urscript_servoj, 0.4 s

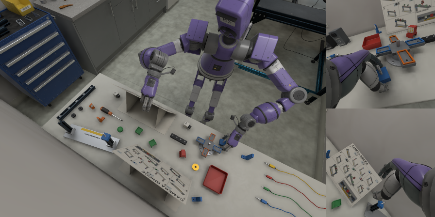R joints 88 55 -32 110 49 -86 24, 576 -300 399, 33 -15 -93, 94 12 31, 53, tips 15 13 124, 24 81 125, 6 81 125, -10 40 66. L joints 70 60 -82 109 28 -38 77, 479 174 18, 0 -31 -95, -100 1 0, 57, tips 15 -11 124, 23 -83 125, 6 -83 125, -10 -40 66. Torso joints 461. Base. Camera 956 -100 1063, -49 -16 -85, -32 95 1
servoj([1.5298, 0.9663, -0.5654, 1.9126, 0.8471, -1.4995, 0.4189]) # right
rq_move(113) # right
set_thumb([0.015, 0.013, 0.124]) # right
set_index([0.024, 0.081, 0.125]) # right
set_middle([0.006, 0.081, 0.125]) # right
set_ring([-0.010, 0.040, 0.066]) # right
servoj([1.2286, 1.0399, -1.4277, 1.8964, 0.4972, -0.6671, 1.3522]) # left
rq_move(103) # left
set_thumb([0.015, -0.011, 0.124]) # left
set_index([0.023, -0.083, 0.125]) # left
set_middle([0.006, -0.083, 0.125]) # left
set_ring([-0.010, -0.040, 0.066]) # left
set_torso([0.461])
set_base([0.000, 0.000, 0.0000])

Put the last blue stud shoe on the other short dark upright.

servoj([1.2350, 1.0363, -1.4348, 1.8841, 0.5178, -0.6560, 1.3327]) # left
rq_move(113) # left
set_thumb([0.015, -0.014, 0.124]) # left
set_index([0.023, -0.080, 0.125]) # left
set_middle([0.007, -0.080, 0.125]) # left
